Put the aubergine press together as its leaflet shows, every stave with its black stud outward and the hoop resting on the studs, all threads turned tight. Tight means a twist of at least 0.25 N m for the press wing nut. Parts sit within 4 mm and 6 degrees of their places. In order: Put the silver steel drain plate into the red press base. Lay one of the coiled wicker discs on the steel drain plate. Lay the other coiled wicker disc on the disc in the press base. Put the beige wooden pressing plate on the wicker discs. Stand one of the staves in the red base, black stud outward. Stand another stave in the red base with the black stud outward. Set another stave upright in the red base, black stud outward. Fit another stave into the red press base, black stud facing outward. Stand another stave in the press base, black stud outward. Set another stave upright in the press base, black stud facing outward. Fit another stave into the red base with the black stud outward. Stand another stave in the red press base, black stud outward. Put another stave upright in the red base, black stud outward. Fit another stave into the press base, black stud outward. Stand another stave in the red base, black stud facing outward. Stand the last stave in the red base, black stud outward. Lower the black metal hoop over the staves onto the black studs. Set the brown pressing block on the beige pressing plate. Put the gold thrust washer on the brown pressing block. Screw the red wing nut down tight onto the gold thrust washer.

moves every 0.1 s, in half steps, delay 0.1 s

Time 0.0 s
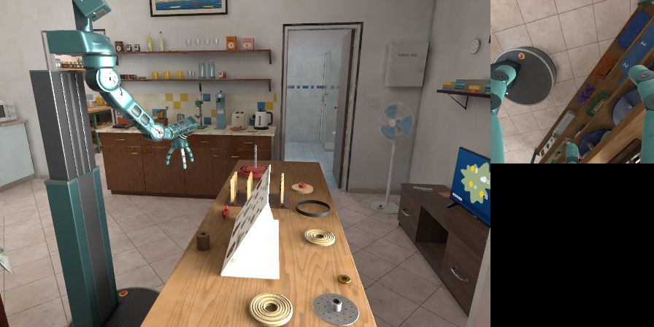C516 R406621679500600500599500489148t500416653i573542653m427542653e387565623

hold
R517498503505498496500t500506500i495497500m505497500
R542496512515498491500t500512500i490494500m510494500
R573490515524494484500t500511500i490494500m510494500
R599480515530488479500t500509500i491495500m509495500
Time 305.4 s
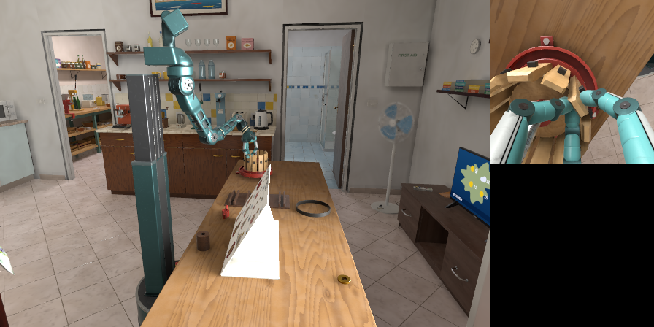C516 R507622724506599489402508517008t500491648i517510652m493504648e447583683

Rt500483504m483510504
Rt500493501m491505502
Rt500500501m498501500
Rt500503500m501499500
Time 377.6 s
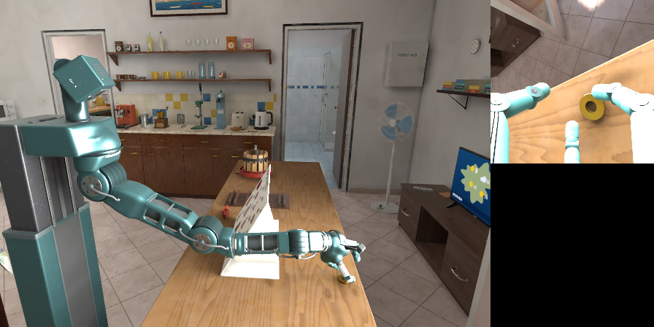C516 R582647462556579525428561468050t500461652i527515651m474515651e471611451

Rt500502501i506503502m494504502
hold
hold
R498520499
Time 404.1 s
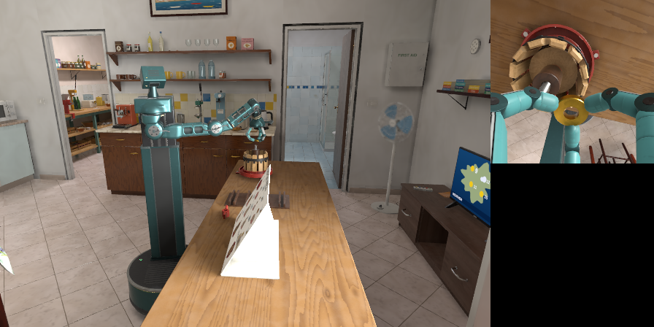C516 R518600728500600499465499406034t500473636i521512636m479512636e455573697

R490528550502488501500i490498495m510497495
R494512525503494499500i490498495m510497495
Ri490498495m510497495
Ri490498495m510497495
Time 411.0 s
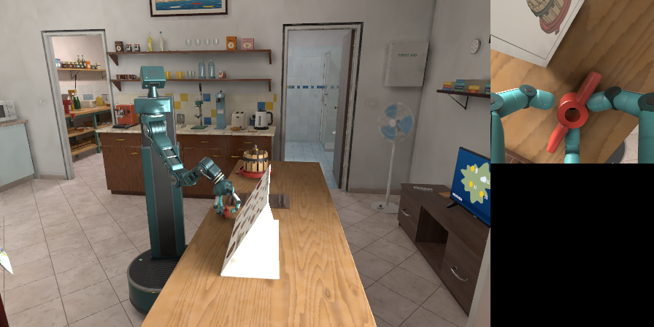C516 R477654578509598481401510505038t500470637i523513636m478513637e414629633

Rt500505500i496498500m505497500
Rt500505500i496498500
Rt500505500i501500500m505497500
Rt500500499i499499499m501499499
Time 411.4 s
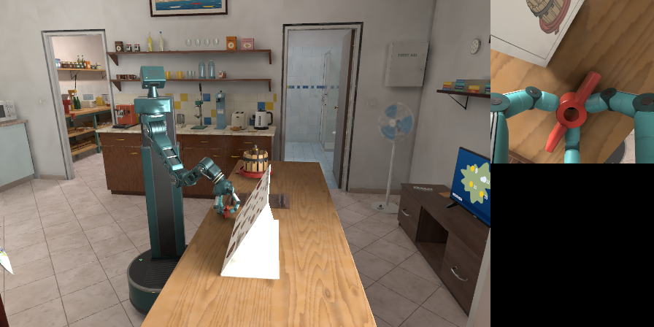C516 R477654578509598481401510505031t500474637i520512637m481511637e414629633

Rt500507495i489493493m511494492
Rt500513491i480488485m518490485
Rt500514492i480488485m519489485
Rm519489485
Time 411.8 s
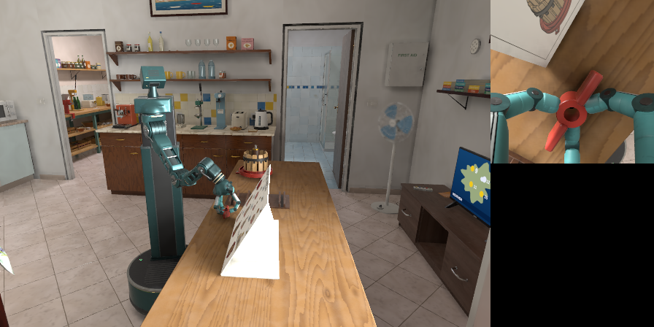C516 R477654578509598481401510505028t500476635i519511636m482510637e414629633

hold
hold
R500472500
R501444506
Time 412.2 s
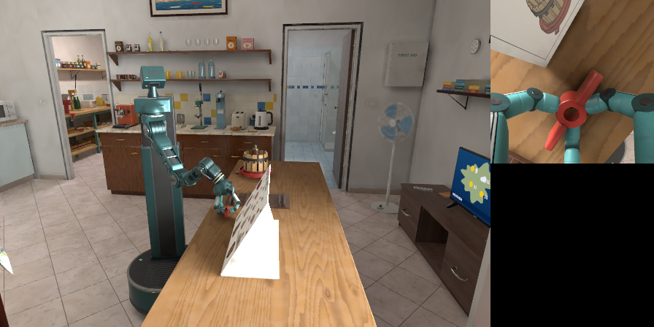C516 R477653578509598481401510505028t500476636i519511636m482510637e415629633

R509424523500494500500t500513492i480488485m520489482
R521418546502484501500t500514491i479488484m521488481
R536422577502474501500t500516489i477487481m524487478
R546432603502466501500t500518488i475485479m526486475
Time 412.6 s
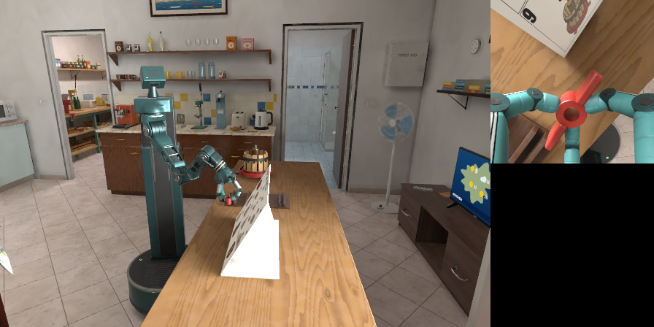C516 R481637587511598483401510495028t500476635i519511636m482510637e420623632

R551446617502462501500
R553452623502460501500
R550460626501458503500
R549462625502460501500
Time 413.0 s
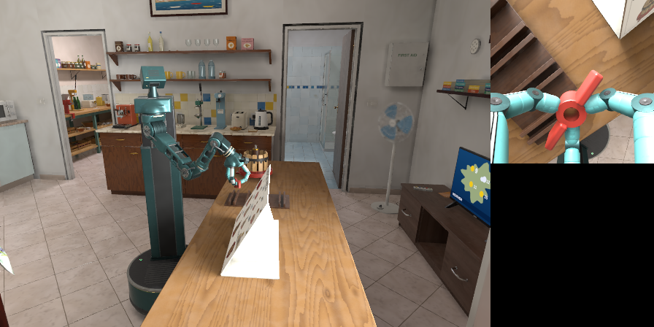C516 R491628610514598486405509470028t500476635i519511636m482510637e428620638

R548466627502460501500
R547466629502460501500
R541468630502460501500
R540468632503460499500
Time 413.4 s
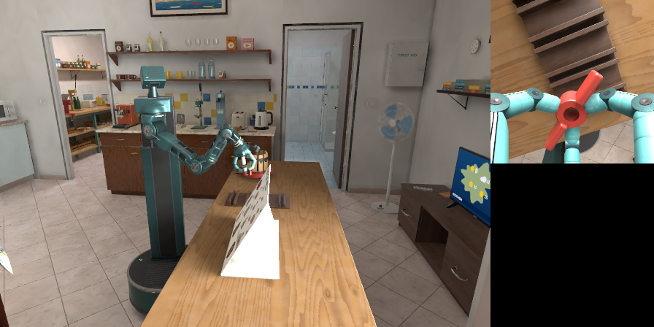C516 R501621637516598491418508443028t500476635i519511636m482510637e437616648

R536470631503462499500
R534470630502462501500
R530470632502462501500
R527470633501462498500
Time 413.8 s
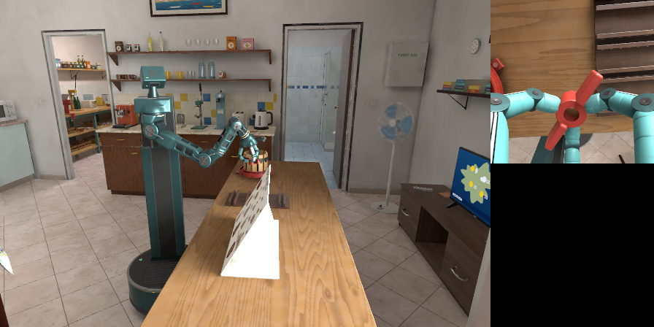C516 R509615665517599497438508422028t500476635i519511636m482510637e445610661

R525470634501462498500
R522470634501462498500t500518489m526486474
R518470637501464498500
R513470636501464498500
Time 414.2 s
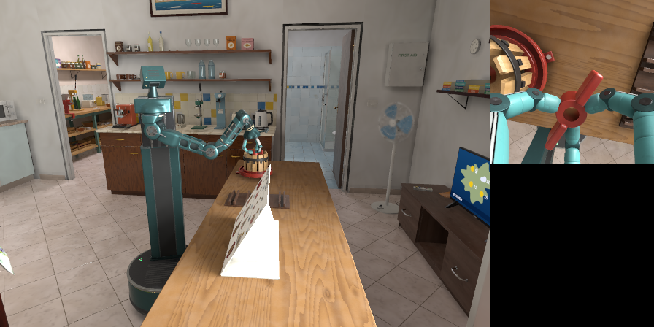C516 R515609694518598502462509408028t500476636i519511636m482510637e451602676

R509472631501464498500
R507474625502466497500
R503480608502472497500
R501484588502478497500
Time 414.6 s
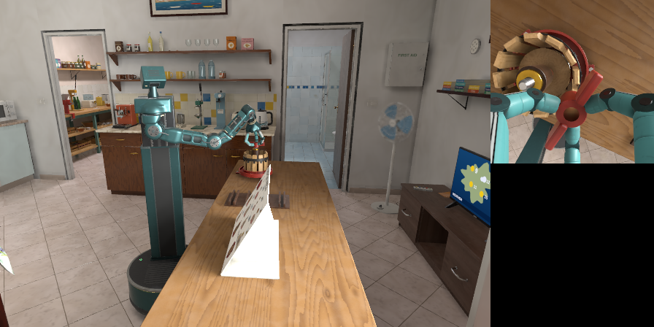C516 R517603725518598507489509401028t500476636i519511636m482510637e454590694

R500486571502482497500
R498488556501486498500m526486473
R499492532501492498500
hold
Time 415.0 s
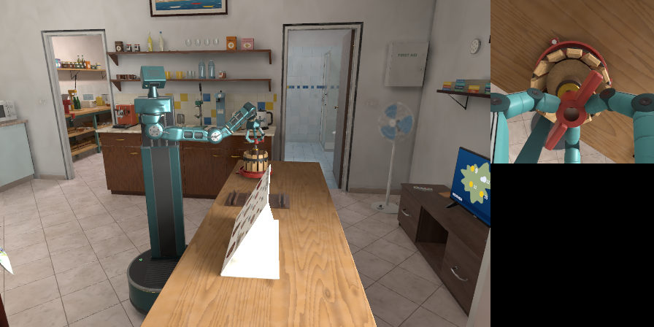C516 R517602737518598509499510400028t500476636i519511636m482510637e453585700

hold
hold
Rm526486473
Rm526486473
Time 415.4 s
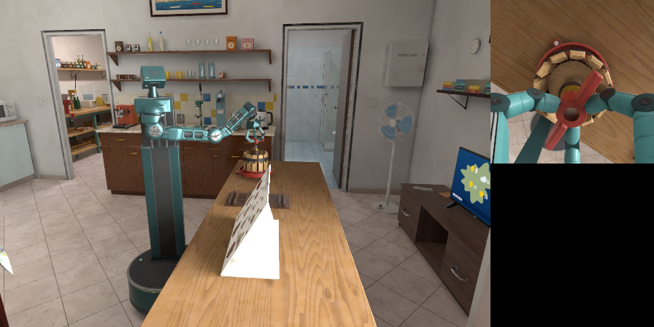C516 R517602737518598510499510401028t500476636i519511636m482510637e453584701

R498502499501500503500m526486473
R496512495499500509500i475486480m526486473
R496518495500500512500m526486473
R498522496m527486473
R498518499499504502500m527486473
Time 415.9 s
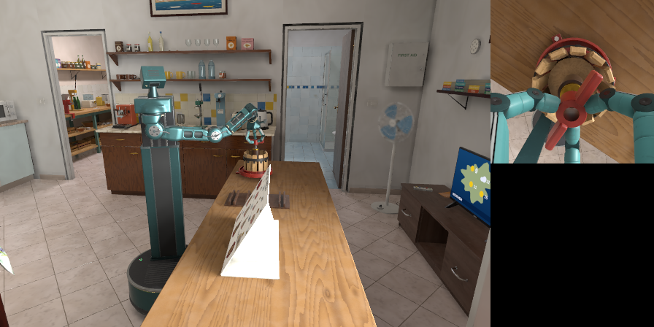C516 R516605736512599510499510401028t500476636i519511636m482510637e454584700

R497508501500512500500m527486473
R497502501500522500500m527486473
R496502502500534500500m527486473
R496502502500542500500m527487473
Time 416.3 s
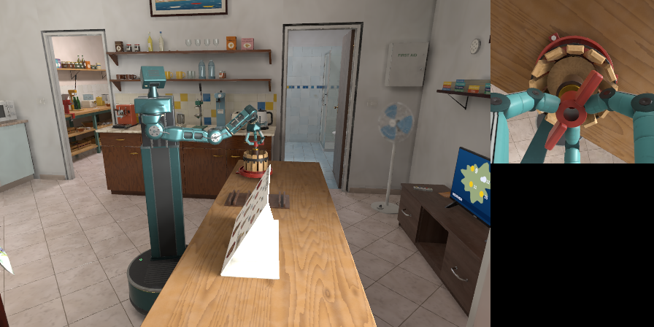C516 R517606736514599508487510401028t500476636i519511636m482510637e453588701

R496502502502548501500m527487472
R496502502502546501500m527487472
R496502502500538500500m527487472
R496502502500526500500m527487472
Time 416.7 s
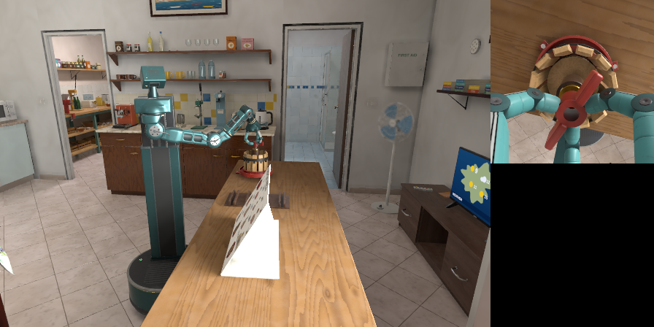C516 R516606736515599504456510411028t500476636i519511636m482510637e451593705

Rm527487472
Rm527487472
R497500501m527487472
Ri475486480m527487472
R497502501t500509495i486492492m516492488
Rt500499500i499500500m501500500
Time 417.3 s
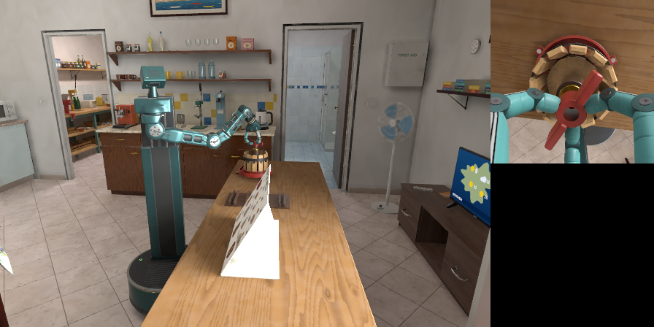C516 R516606736515599502449510415028t500476636i519511636m482510637e450594705

Ri500500501m499500500
Rt500498500i501501500m498501500
Rt500498500i501501500m497501500
Rt500497500i502501499m497502500
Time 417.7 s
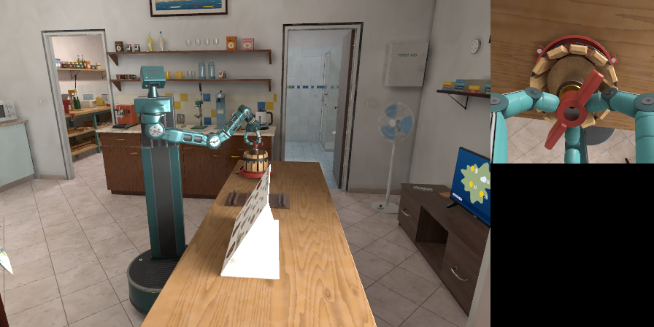C516 R516607736515599502449510414032t500474636i521512636m481511637e450594705

Rt500493501i507504500m491505500
Rt500490507i513508508m487507507
Rt500487515i514508514m488507512
Rt500485514i515509514m485509514
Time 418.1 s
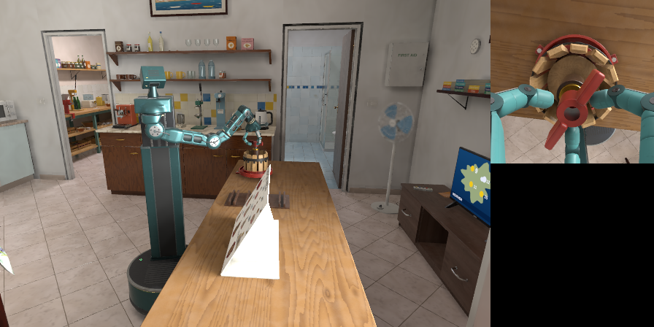C516 R516607737515599502449510414058t500463644i533519644m469518644e450594705

Rt500484509i514508509m484509509
R500500500t500482503i514508504m483510504
Rt500483500i514508501m485509501
hold
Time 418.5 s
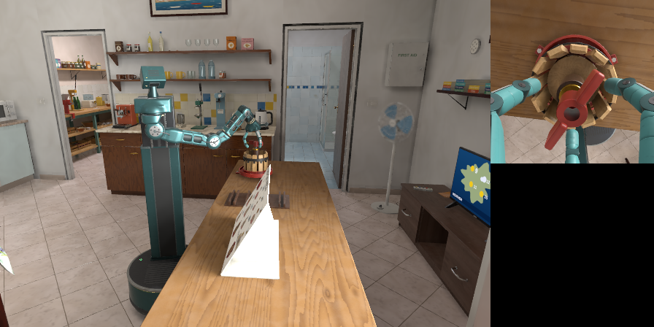C516 R516607737515599502449510414095t500444653i548528653m452528653e450594705

hold
hold
hold
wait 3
R473488505
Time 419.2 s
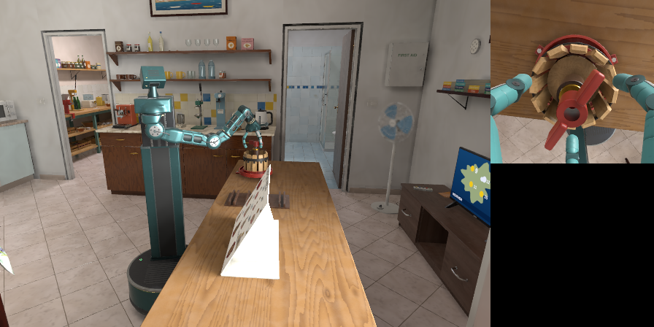C516 R516607737515599502449510414112t500436652i556532653m445532653e450594705

R448476512
R443482523
R452494531
R461500532
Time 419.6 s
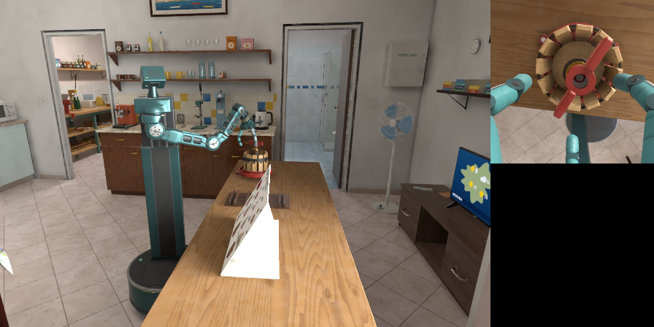C516 R506603741516599503449510415112t500436652i556532653m445532653e447598709

R464502531
R468500546
R477498566
R504500576
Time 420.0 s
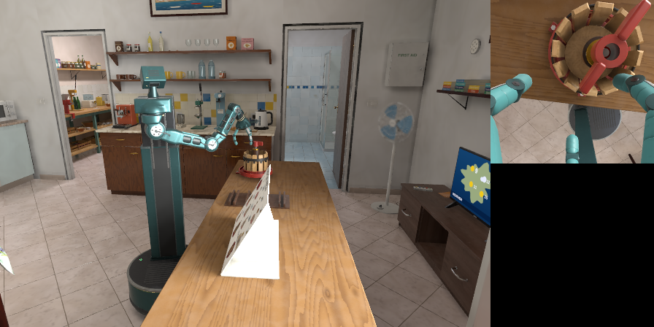C516 R500604749516599502449510415112t500436652i556532653m445532653e445600714

R535500569
R562500544
R577500513i499499500
R574502476
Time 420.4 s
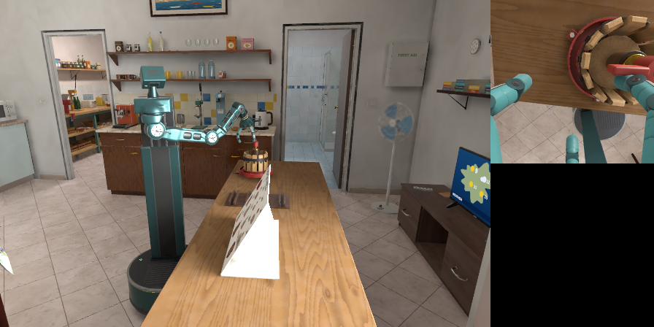C516 R510604761515599502449509415112t500436652i556532652m445532653e446587720

R562502447
R533502429
R502500421
R465502431
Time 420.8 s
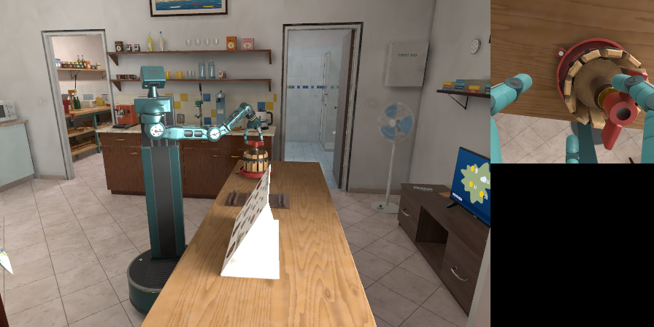C516 R518604747516599502449510414110t500436652i554531653m445532653e450587711

R439502450i502501500
R424502483
R422502515i502501500
R437502548
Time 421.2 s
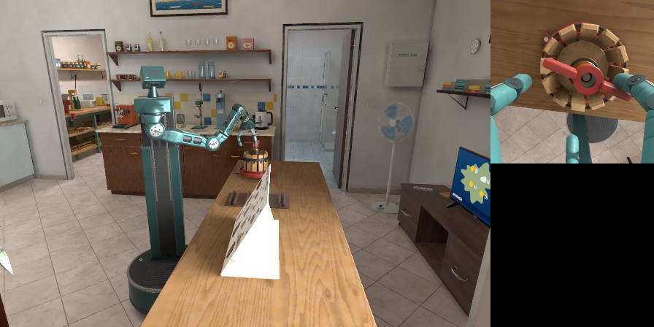C516 R506604742516599503449511414112t500436652i557533653m445532653e448598709

R462502568
R496500578i498499500
R527500574i497498500
R557500552i496498500
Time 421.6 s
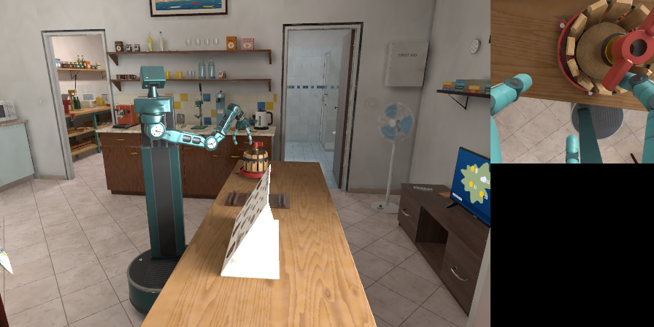C516 R502605757515599502449510415114t500436652i558534652m445532653e443597719

R574500525i496498500
R577500487
R565502456
R541502431
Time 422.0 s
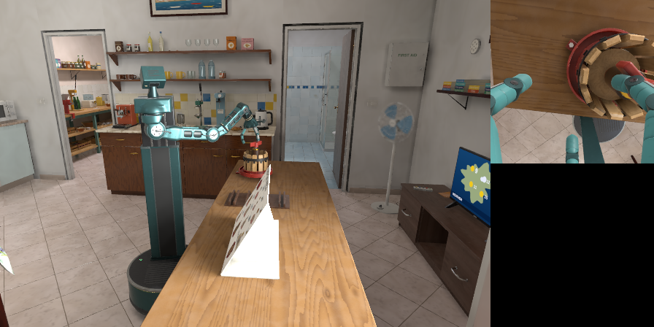C516 R516605757515599502449509415110t500436652i553531652m445532653e448584717

R512502420
R478502427i502501500
R449502442i503502500
R427502473
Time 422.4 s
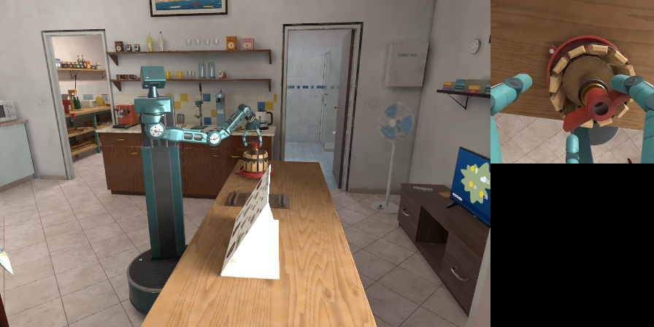C516 R513605742516599503449511414110t500436652i554531652m445532653e449594709

R421500505
R432500540i501501500
R453500563
R485500576
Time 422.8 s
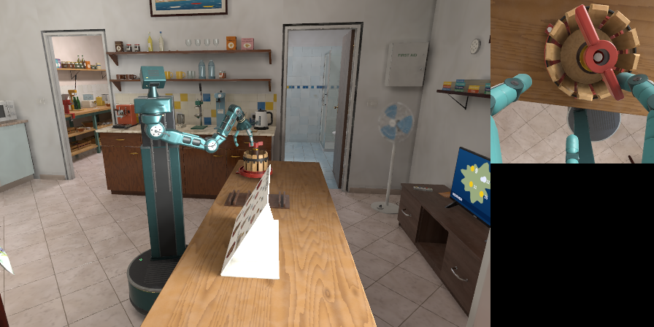C516 R500606748516599502449510414114t500436652i559534652m445532653e444602714

R518500577i497498501
R548500559
R570500535i496498501
R578500497i497498501
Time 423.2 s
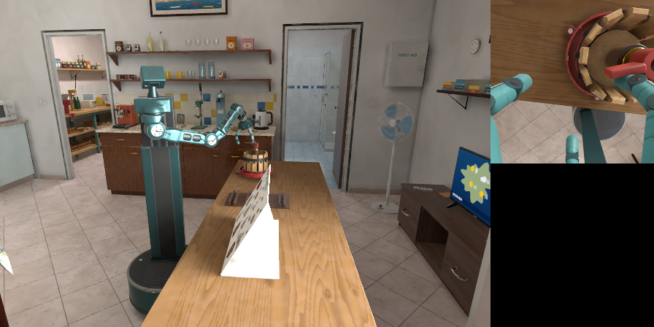C516 R508606761515599502449509415112t500436652i556532653m445532653e445591720

R572502465i498499500
R549502437
R522500424
R487502423i502501499
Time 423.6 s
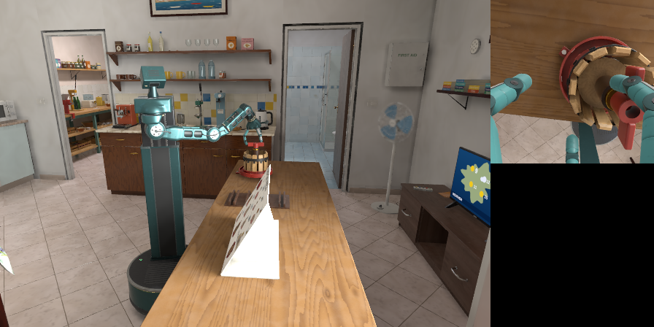C516 R518606752515599502449510415109t500436652i552530653m445532653e448585715

R456502435i503502499
R431502463i504502499
R421500495
R428500532i502501500
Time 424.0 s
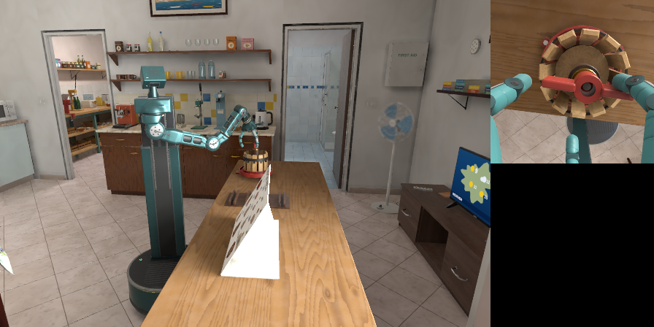C516 R506606741516599503449511414112t500436652i556533652m445532653e447601709

R446500556
R479500572
R510502575
R528500560i497498501
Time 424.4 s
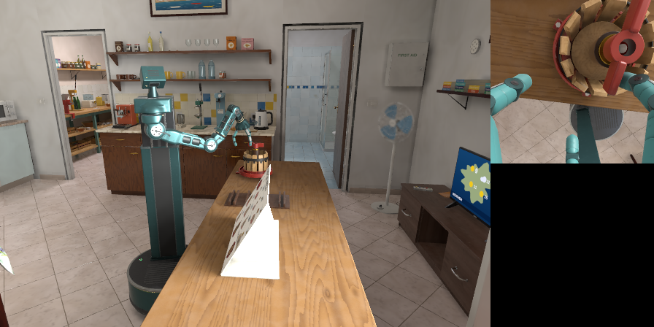C516 R501607755515599502449510415114t500436652i559534652m445532653e443600718

R535500538
R525500516i496498500
Ri497498500
hold
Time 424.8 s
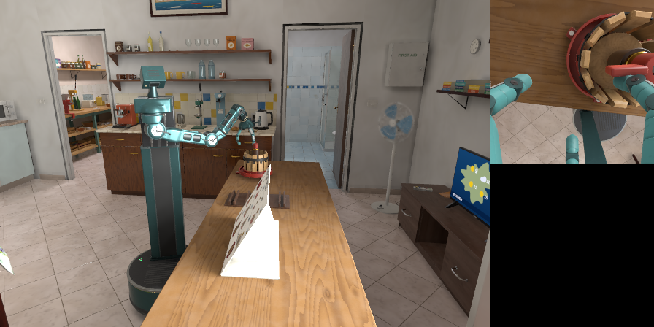C516 R505607760515599502449510415111t500436652i555532652m445532653e444595720

R500500500
R504500500i501500500
R532500501
R561500496
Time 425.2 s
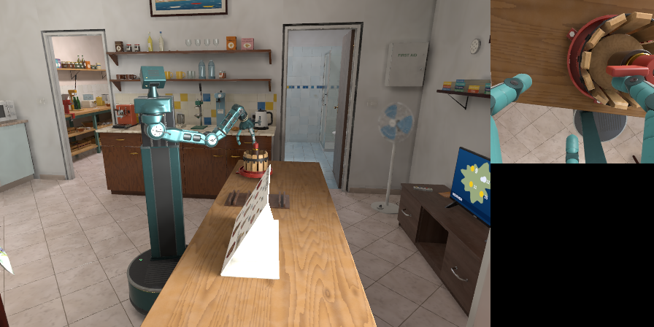C516 R508607760515599502449510415111t500436652i554531653m445532653e444593720

R566500473i502501500
R552502448
R524502428
R496502424
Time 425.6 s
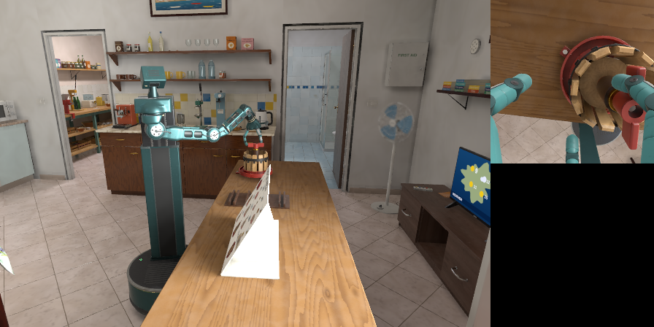C516 R518607753515599502449510415111t500436652i554531653m445532653e448586715

R465502435i503502500
R442502454
R429502486
R428500516
